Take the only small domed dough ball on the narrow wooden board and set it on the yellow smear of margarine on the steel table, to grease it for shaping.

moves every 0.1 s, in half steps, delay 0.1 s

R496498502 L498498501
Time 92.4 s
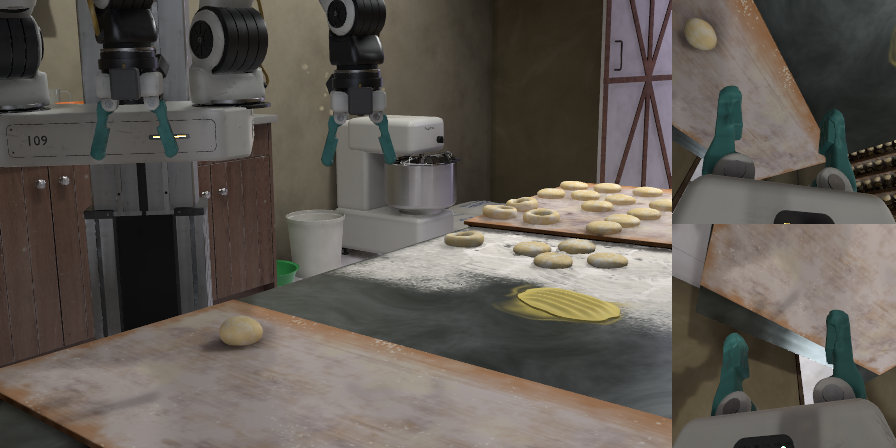C510 R437526510500600499600500507072e392437563 L506534547500600500600500508072e471425588

R489498500 L491502500
R474498496 L479512498497500499500
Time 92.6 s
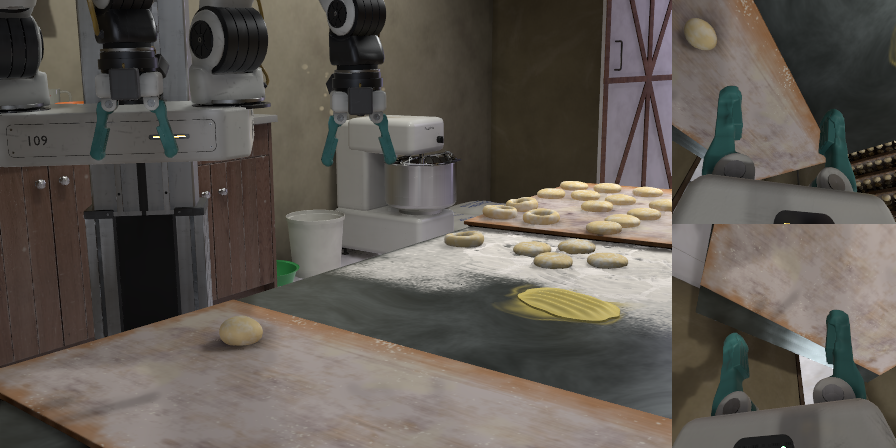C510 R436526510500600499600500508072e392437564 L505535547500600500600500508072e471425588

R448498491 L460526494496500500500
R421498485 L439538490496500500500
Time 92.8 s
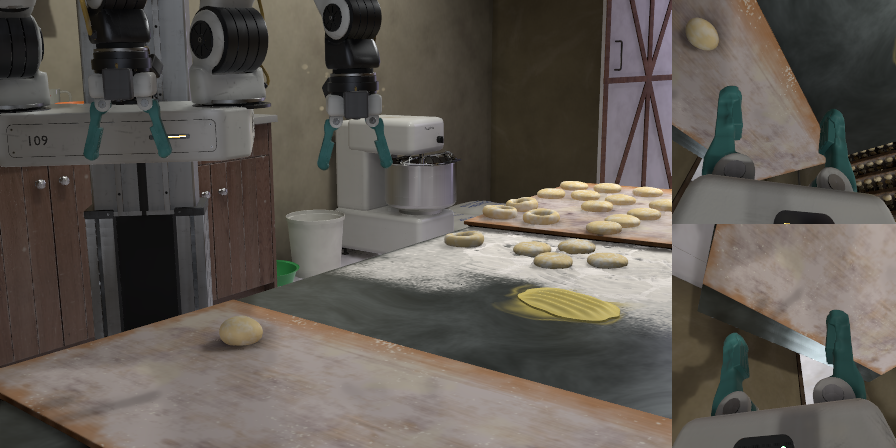C510 R430526508500600499600500508072e390436564 L501538546500600498600500508072e471425587

R411498483 L424548488495500498500
R416498485 L416556485493500499500
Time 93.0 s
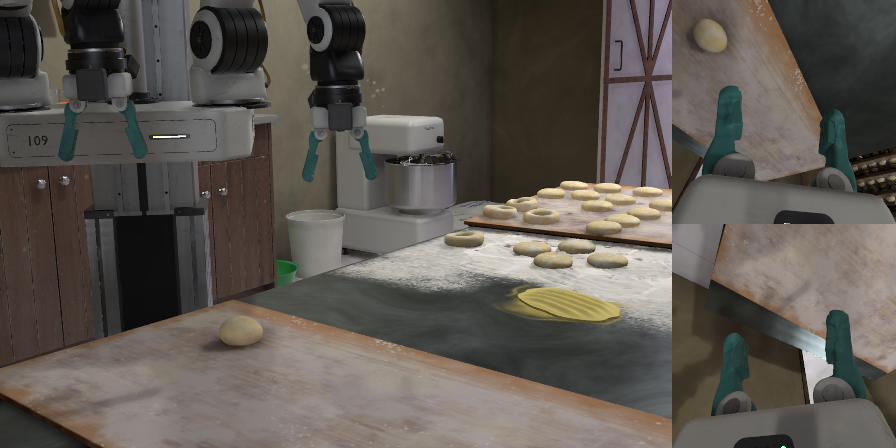C510 R424526507501600499600499508072e386434564 L495542545500600498600500508072e470426585

R436498489 L416562483493498499500
R458498495 L416564485491498500500
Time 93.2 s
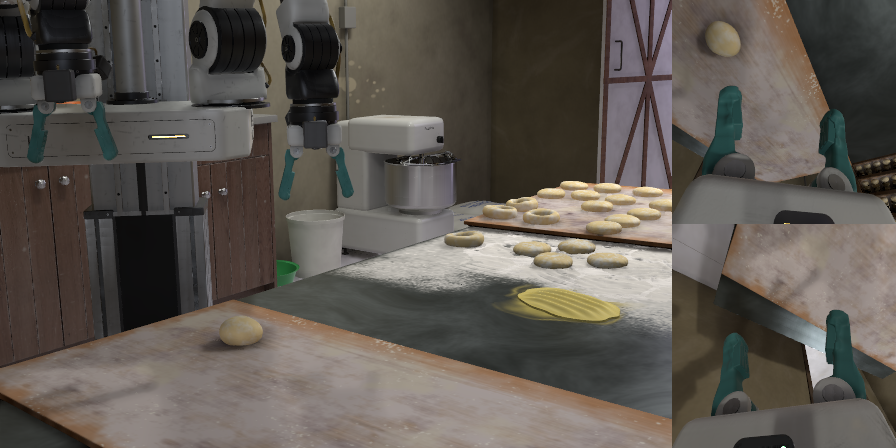C510 R416525505501600499600499508072e383433565 L485550542501600495600499509072e470428580

R477500497 L419568486
L422570487492500501500
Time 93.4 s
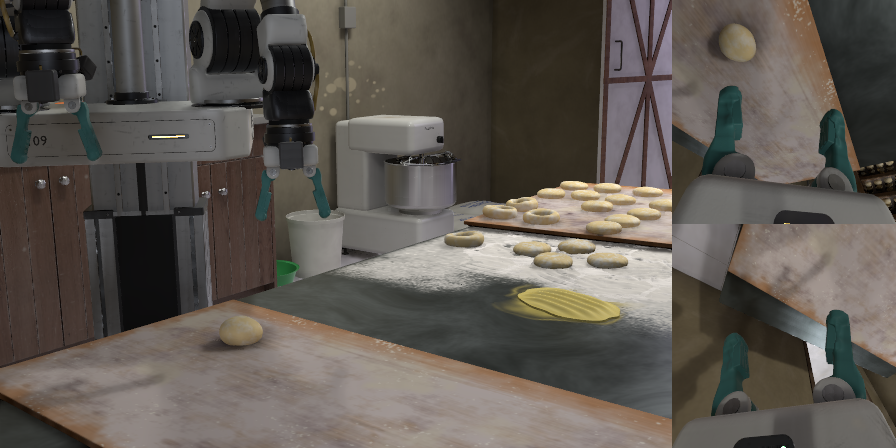C510 R414526505501600499600499508072e382432565 L477557541501600493600500509072e469431573

L426576487491500500500
L432580489491498500500
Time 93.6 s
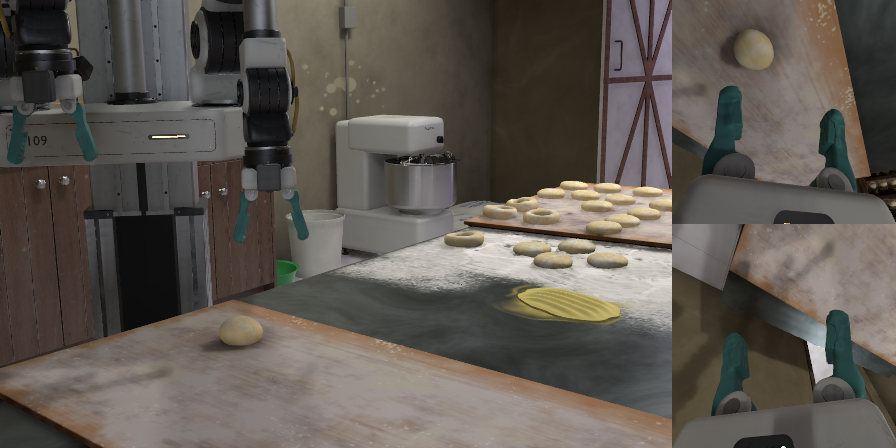C510 R414526505500600499600500508072e382432565 L472563540501600491600500509072e467436565

L443578491493500499500
L457570493494500501500
